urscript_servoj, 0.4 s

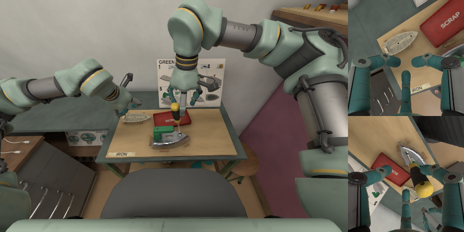R joints 105 19 -81 105 -115 123 113, 423 -34 264, 0 0 -100, -39 92 0, 62, tips 0 -39 146, 34 20 147, -33 19 146. L joints 91 49 -79 131 -148 113 -46, 486 200 197, 49 -3 -87, 1 -100 4, 23, tips 0 20 133, 17 -10 133, -17 -10 133. Torso joints 386. Base. Camera 105 1 559, 67 0 -75, 0 -100 0
servoj([1.8408, 0.3303, -1.4207, 1.8328, -2.0090, 2.1450, 1.9687]) # right
rq_move(145) # right
set_thumb([0.000, -0.039, 0.146]) # right
set_index([0.034, 0.020, 0.147]) # right
set_middle([-0.033, 0.019, 0.146]) # right
servoj([1.5852, 0.8570, -1.3761, 2.2870, -2.5780, 1.9712, -0.8008]) # left
rq_move(213) # left
set_thumb([0.000, 0.020, 0.133]) # left
set_index([0.017, -0.010, 0.133]) # left
set_middle([-0.017, -0.010, 0.133]) # left
set_torso([0.386])
set_base([0.000, 0.000, 0.0000])

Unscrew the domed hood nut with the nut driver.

servoj([1.8647, 0.2548, -1.4602, 1.8415, -2.0464, 2.1653, 2.0254]) # right
rq_move(143) # right
set_middle([-0.034, 0.019, 0.146]) # right
servoj([1.5849, 0.8581, -1.3757, 2.2876, -2.5777, 1.9707, -0.8010]) # left
rq_move(214) # left
set_base([0.000, 0.000, 0.0003])
